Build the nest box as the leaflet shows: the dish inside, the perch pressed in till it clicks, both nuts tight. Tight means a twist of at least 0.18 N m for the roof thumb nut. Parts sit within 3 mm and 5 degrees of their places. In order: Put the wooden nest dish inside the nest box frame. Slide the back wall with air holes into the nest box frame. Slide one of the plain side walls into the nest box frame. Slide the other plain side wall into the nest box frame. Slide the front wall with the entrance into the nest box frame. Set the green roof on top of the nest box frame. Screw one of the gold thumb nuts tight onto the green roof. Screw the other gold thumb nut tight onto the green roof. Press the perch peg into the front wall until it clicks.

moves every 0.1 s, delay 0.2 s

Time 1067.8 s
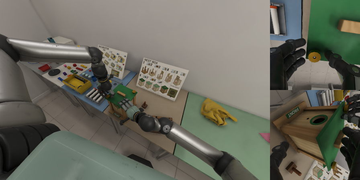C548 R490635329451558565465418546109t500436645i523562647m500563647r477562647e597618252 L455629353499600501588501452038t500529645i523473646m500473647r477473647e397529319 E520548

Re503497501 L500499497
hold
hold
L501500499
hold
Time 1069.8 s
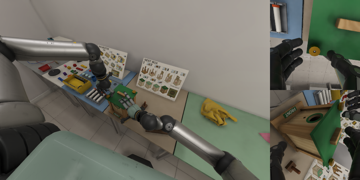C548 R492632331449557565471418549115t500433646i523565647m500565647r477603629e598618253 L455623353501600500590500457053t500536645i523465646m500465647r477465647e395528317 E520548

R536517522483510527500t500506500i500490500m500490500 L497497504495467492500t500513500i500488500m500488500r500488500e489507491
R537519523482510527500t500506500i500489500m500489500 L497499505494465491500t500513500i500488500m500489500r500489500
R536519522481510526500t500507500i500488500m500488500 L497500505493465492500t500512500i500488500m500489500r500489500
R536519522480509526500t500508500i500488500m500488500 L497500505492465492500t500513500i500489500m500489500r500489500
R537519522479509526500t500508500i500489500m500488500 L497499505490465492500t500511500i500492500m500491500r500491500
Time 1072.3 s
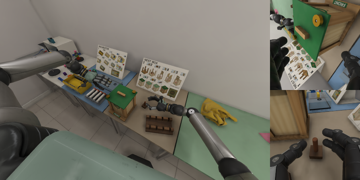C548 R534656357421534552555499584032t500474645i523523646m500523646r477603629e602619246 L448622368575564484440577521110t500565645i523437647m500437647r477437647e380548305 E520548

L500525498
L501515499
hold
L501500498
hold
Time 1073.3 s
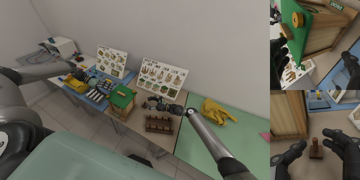C548 R533658358421534552555500584032t500474645i523523646m500523646r477603629e602619247 L448636368577562483440579513110t500565645i523437647m500437647r477437647e383552309 E520548

R493509504
R493507504
R496503502
hold
hold
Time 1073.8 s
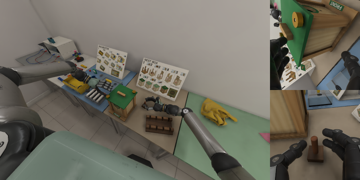C548 R529664360421535551555500584032t500474645i523523646m500523646r477603629e597619250 L448636368577562483440579513110t500565645i523437647m500437647r477437647e383552309 E520548

Rt500503500i500497500m500498500
Rt500504500i500496500m500496500
Rt500504500i500496500
Rt500504500i500496500m500496500
Rt500504500i500496500m500496500
Rt500504500i500496500m500496500
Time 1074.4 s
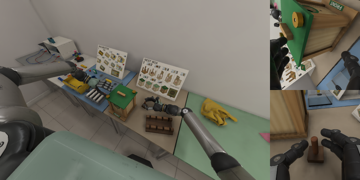C548 R529664360422535551555500584025t500478645i523520646m500520646r477603629e597619251 L448636368577562483440579513110t500565645i523437647m500437647r477437647e383552309 E520548

Rt500504500i500496500m500496500
Rt500504500i500496500m500496500
Rt500504500i500496500m500496500
Rt500504500i500496500m500496500
Rt500504500i500496500m500496500
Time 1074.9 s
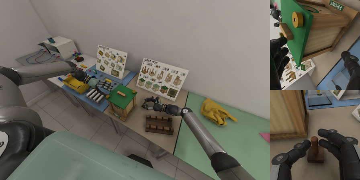C548 R529664360422535551555500584014t500483645i523514646m500514646r477603629e597619251 L448636368577562483440579513110t500565645i523437647m500437647r477437647e383552309 E520548

Rt500499500i500496500m500501500
Ri500496500
Ri500496500
Ri500495500
Rt500504499i500498499m500497499
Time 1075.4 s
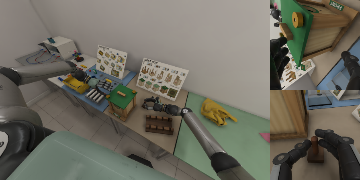C548 R529664360422535551555500584013t500484645i523508646m500514647r477603629e597619251 L448636368577562483440579513110t500565645i523437647m500437647r477437647e383552309 E520548

Rt500511496i500494497m500491497r500497503
Rt500503500i500499500m500497500r500499500
Rt500503499i500498500m500496499r500499500
Rt500509496i500494498m500490496r500497502
Rt500516492i500488494m500484493r500494505
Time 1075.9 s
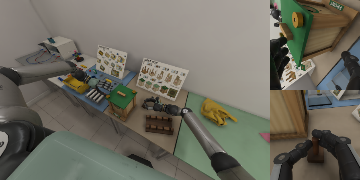C548 R529664360422535551555500584011t500486644i523504645m500514647r477601631e597619251 L448636368577562483440579513110t500565645i523437647m500437647r477437647e383552309 E520548

Rr500494505
Rm500483493r500494505
Rt500513494m500482492r500493505
Rt500512495i500499500m500481492r500493504
Rr500493504
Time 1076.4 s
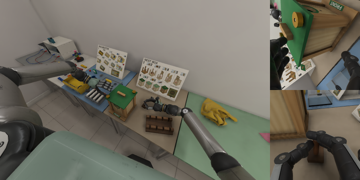C548 R529664360422535551555500584008t500489643i523492640m500515647r477594636e597619251 L448636368577562483440579513110t500565645i523437647m500437647r477437647e383552309 E520548

Rr500493504
R500496498r500493504e503496503 L503501498
R501491498e505496502 L509506497
R500484497501499499500i500499500m500480492r500494503 L514511496
R496479492502499498500 L514514496
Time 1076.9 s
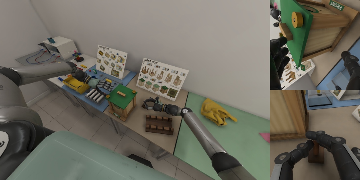C548 R529663360421535551555500584008t500489643i523492640m500515647r477583642e598619251 L449637368577562483440579513110t500565645i523437647m500437647r477437647e383552309 E520548

R488481482506499493500 L511514496
R477492467511497487500 L506513497
R470500458513496484500 L502511498
R468503455514496483500m500479491r500499501 L500512498
R469503456514495483500 L500514498
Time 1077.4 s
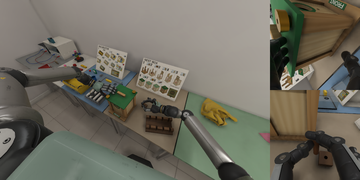C548 R521656350425540553550482585008t500490643i523491640m500515647r477579645e601621243 L454645367577561483440579513112t500565645i523436646m500436647r477436647e385555311 E520548

R469503457513495482500 L501516498500499502500i500506501m500506501r500505501
R468504456512494482500e498506481 L501515498i500509502m500509502r500509502
R469504456511493482500 Li500513503m500513503r500513503
R469503457511493481500 Li500517505m500517504r500516504
R468503457511493481500 Li500519506m500519505r500519505
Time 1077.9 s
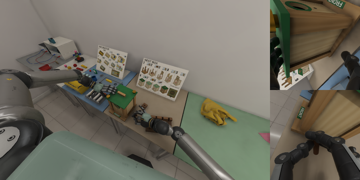C548 R504659327436551557529448580008t500489643i523491640m500515647r477578645e601626229 L455648368579559484443581513121t500565645i523426643m500426643r477426643e387558313 E520548

R466502463511492480500 Li500521506m500521505r500520505
R461501473512489476500e474510508 Li500523506m500522505r500522505
R459499492512487473500e467507532 Li500524505m500524505r500523505
R460497515512487472500t500512495m500478490e461501554 Li500525505m500524505r500523505
R461495530511486473500e457494564 L500513498i500526505m500525505r500524505
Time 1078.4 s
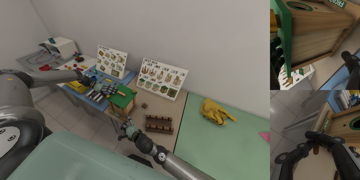C548 R484661309449563559490428568008t500489643i523491640m500515647r477578645e591631224 L455647369580558484444582513118t500565645i523429644m500429644r477430644e387558314 E520548

R462493536509486473500 Li500527505m500526505r500525505
R468493533506487476500 Li500528505m500527505r500526505
R476494527504490482500 Li500529504m500527504r500526504
R487497521503493489500 Lt500500499i500529504m500528504r500527504
R498499517501496495500 Li500530504m500528504r500527504
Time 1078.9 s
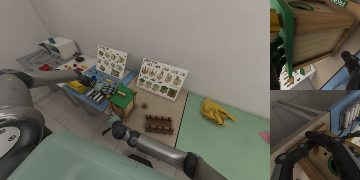C548 R465658324468573560440435547008t500489643i523491640m500514647r477578645e568627254 L455647369581557483445582514115t500565646i523432645m500432645r477432645e387558314 E520548

R503499511 Li500530504m500529504r500527504
R503499505500500500500 Li500531504m500529504r500528504
Li500531504m500529503r500528503
Li500531503m500530503
Li500531503
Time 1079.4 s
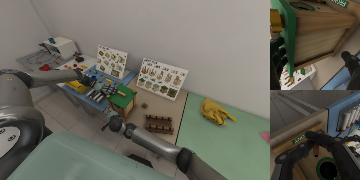C548 R463657331471575560433439543008t500489643i523491640m500514647r477578645e562625258 L455646369581557483445582514113t500565645i523434646m500435646r477435646e387558314 E520548

Li500531503r500527502
Li500532503m500530503r500527502
R500501503t500512495i500499500m500477489
Li500532503r500527503
hold
R500500501 Lm500530502
hold
Li500532502
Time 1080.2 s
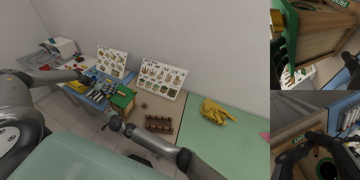C548 R463658331471575560433439543008t500489644i523490640m500514647r477578645e561625259 L455646369581556483445583514111t500565645i523436646m500436646r477437646e387558314 E520548

R501501502501498499500 Li500533502
R503501503502496499500
R505501504502496499500
R505501505
hold
R501501502
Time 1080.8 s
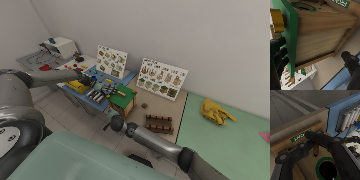C548 R464658332469573560430439538008t500489644i523490640m500514647r477578645e563625259 L455646369581556483445583514110t500565645i523436646m500437646r477437647e387558314 E520548

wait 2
Li500533502
hold
R501500502499499500500
hold
R501500502499499501500
R502500503t500512496m500476488
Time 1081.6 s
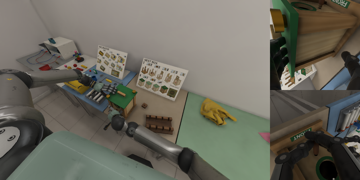C548 R465658333469574560430440538008t500489644i523490640m500514647r477578645e563625258 L456646369581556483445583514110t500565645i523437646m500437646r477437647e387558314 E520548

R502500504 Lr500525502
R502500505
R503500505
R504500507t500514494 Li500534502
R505501509 Lr500525502
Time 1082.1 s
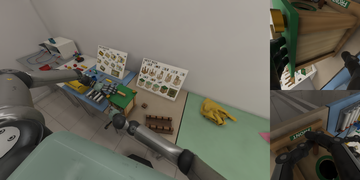C548 R466658334468574559430439538008t500488645i523490640m500513647r477578645e563626257 L456646369581556483445583514110t500565645i523437646m500437646r477438647e387558314 E520548

R506501510 Lm500529503r500525503
R507501512
R508501512 Lr500524503
R508501512
hold
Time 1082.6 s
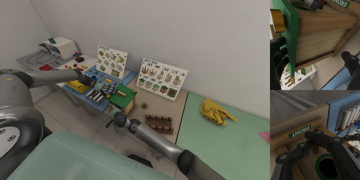C548 R467658336467574559430439537007t500488645i523490640m500513646r477578645e563626257 L456646369581556483445582514110t500565645i523437646m500437647r477438647e387558314 E520548

Rt500511494i500501501m500491497
Rt500512494m500490497r500501499
Rt500513493i500499500m500489496
Rt500508496i500502501m500491497
Rt500503498i500505502m500494498r500504498 Lr500523502
